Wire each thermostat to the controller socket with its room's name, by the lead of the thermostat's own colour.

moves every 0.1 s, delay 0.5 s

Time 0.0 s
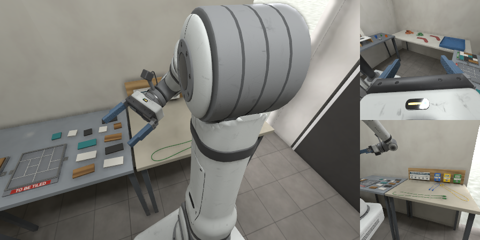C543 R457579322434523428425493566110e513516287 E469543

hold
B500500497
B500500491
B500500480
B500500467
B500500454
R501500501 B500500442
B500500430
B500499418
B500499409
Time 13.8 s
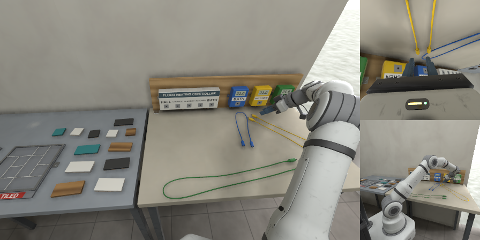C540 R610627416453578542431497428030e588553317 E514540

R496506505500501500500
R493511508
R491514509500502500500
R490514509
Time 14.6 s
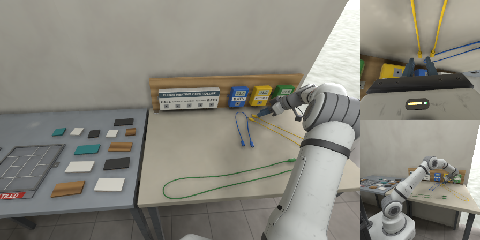C540 R609632419454578543431499428030e588555320 E514540

R499500500
R500500500500500500470
hold
hold
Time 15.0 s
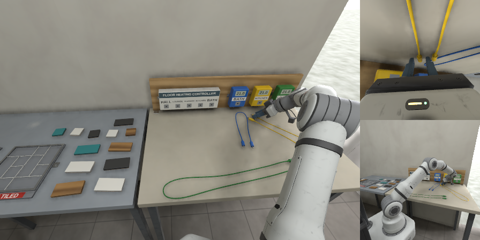C540 R606637422455578544430499429030e587557322 E514540

hold
hold
hold
hold
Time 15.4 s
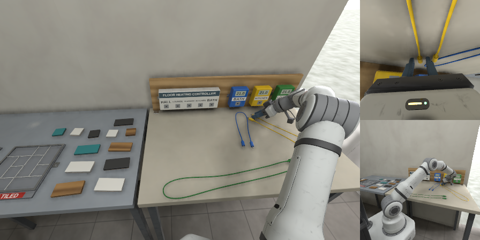C540 R605638423455578544430499429030e587558322 E514540

hold
R501495499501502500500
R502490498501505499500
R504485496501510497500
R506482497502515496500
R509480498503521494500
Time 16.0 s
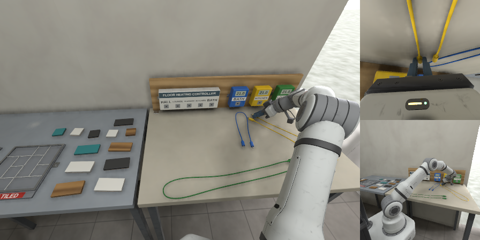C540 R605638423455578544430499429013e587558322 E514540

R513480500503526493500
R514484504503528492500
R515490508503527492500
R513496512503523493500
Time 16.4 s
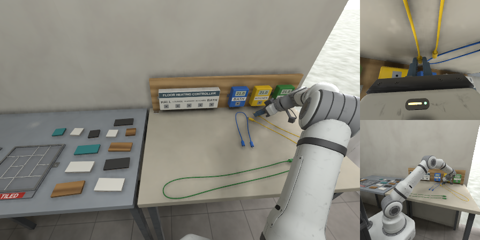C540 R607634422462578549423502437013e585553319 E514540

R511499514502519495500
R507501513502512496500
R504501511502507498500
R501501506501503499500
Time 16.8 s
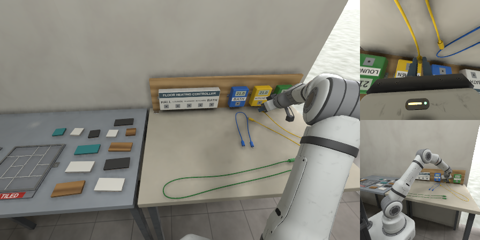C540 R612626423491578562406513469013e578543312 E514540

hold
hold
hold
R500499503
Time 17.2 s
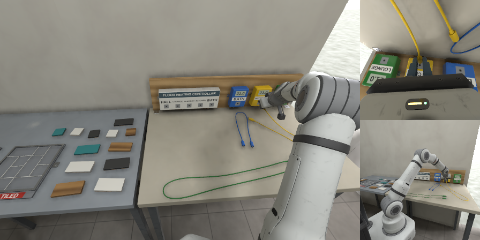C540 R616626428511576564403521492013e574542313 E514540

R501499507499501500500
R501499508
R500499507
R499499506
R499500506
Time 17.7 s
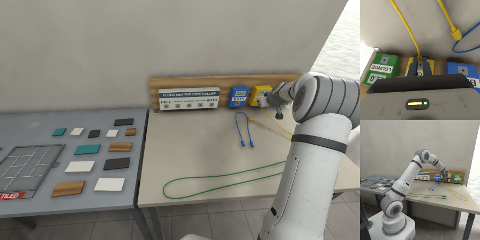C540 R616626429512576564403521494013e574543314 E514540

R500500507
R500499507
R499499509
R499500511
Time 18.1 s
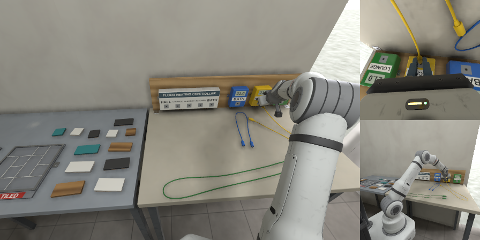C540 R616626432513576563402521494013e574544316 E514540

R500500510
R500500510
hold
R500500508
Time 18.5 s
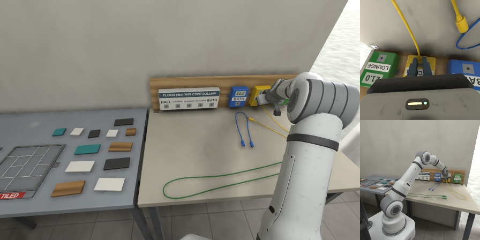C540 R616626434513577563402521494013e574546318 E514540

hold
hold
R500500503
R500500500
